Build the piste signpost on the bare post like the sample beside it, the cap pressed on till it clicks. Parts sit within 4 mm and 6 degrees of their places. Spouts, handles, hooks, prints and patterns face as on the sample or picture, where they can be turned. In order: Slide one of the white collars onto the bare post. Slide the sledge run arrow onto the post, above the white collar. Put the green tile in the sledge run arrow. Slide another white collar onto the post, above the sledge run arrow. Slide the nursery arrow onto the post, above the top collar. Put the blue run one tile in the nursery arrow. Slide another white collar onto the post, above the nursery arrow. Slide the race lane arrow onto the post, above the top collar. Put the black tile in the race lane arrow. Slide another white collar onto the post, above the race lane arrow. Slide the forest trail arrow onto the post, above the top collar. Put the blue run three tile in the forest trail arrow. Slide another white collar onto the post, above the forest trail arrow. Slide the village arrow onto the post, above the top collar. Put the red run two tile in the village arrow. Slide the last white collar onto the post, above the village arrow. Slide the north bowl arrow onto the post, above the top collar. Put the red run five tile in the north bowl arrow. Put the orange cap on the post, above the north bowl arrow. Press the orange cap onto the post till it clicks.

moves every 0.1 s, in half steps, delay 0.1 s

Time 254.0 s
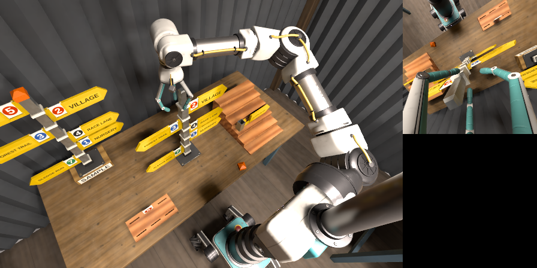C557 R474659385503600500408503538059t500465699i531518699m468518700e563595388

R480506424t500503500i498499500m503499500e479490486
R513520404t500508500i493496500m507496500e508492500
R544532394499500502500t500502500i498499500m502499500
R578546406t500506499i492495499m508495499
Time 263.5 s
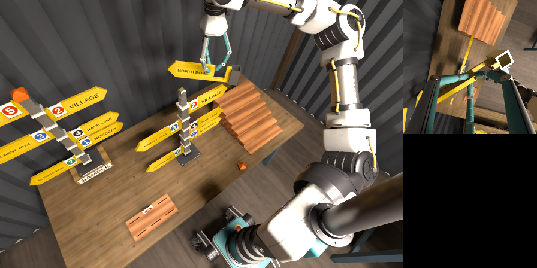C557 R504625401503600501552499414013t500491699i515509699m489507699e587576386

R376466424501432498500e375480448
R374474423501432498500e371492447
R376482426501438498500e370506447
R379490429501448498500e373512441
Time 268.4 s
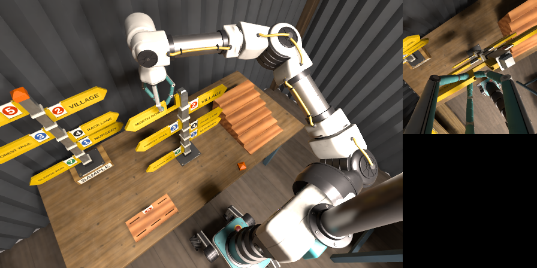C557 R464650378505600503591497460013t500491699i515509699m489506699e552587378

Rt498519493m523483488
Rt498519493
R501500496t499510497i491494497m512491495
Rt500501500i500500501m501500500
Rt500499500i501501500m499501500
Rt500499500i501501500m499501500
Rt500499499i502501499m499501499
Rt500498500i502501500m498501500
Rt500488500i507504500m493504500
Rt500487500i505503501
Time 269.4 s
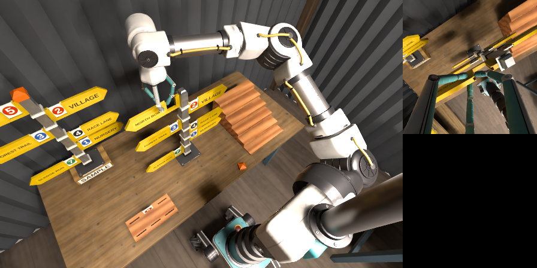C557 R464650378505600503591497460021t500487699i518511699m486508699e552587378

Rt500492500i503501500
Ri499499500
hold
R499496498
R499488498
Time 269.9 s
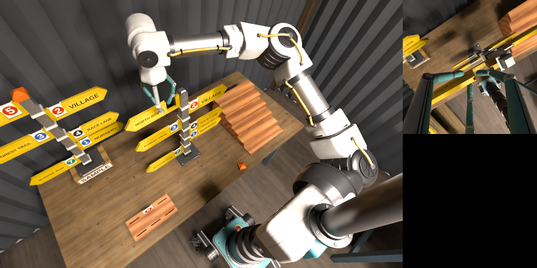C557 R464650378505600503591497460034t500476699i521512699m480511699e552587378

R499474498
R500458494500502500500
R501444490
R506446471500510500500e501472482
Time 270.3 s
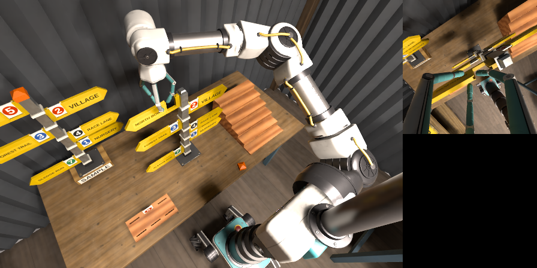C557 R464647378505600503591497459034t500476699i521512699m480511699e552585376

R514460444502520501500e511466484
R519488412501536502500t500505500i496498500m503498500e516464488
R517520386501556502500e514470487
R510552376501572502500t500505500i496498500m503498500e502476484
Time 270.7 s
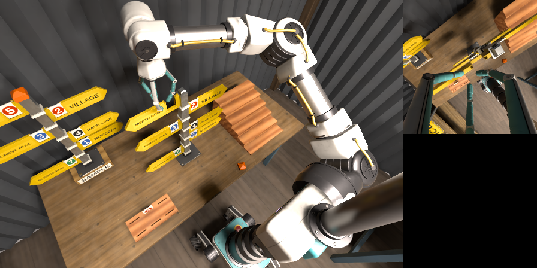C557 R466641370504600503586498449030t500479699i519511699m482511699e554579374

R499576377501582502500t500501500i499499500m501500500e488484478
R487594384501586502500t500506498i493496498m507496498e474492474
R478606392501590504500t500501500i499499500m501500500e463498469
R471614403503590505500t500503499i496498499m503498499e454504464
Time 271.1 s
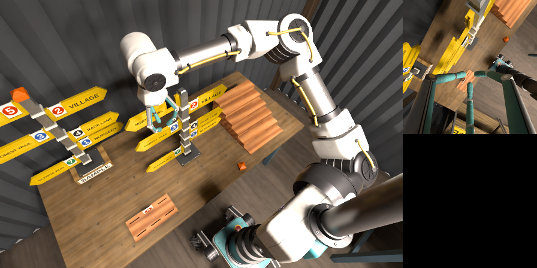C557 R466653351504600503557500418019t500484698i514508698m486508698e551577370

R467620412501590504500t500507498i492495497m508495497e445510460
R463622419501590502500t500499501i501501501m499501501
R458626426501592504500t500496502
R455628429501592504500t500494502e426532446
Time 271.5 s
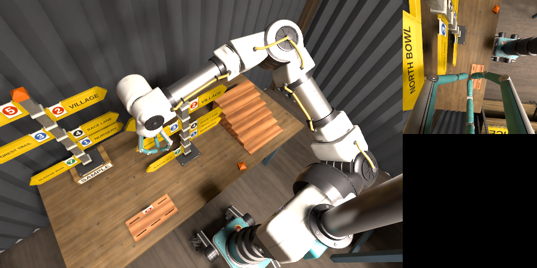C557 R460672338504600502512502401013t500487698i511506698m489506698e542579363

R454630433501590504500e427536442
R453630437501590504500e425554450
R453632439501590504500e428582469
R454632441501590504500e430612489
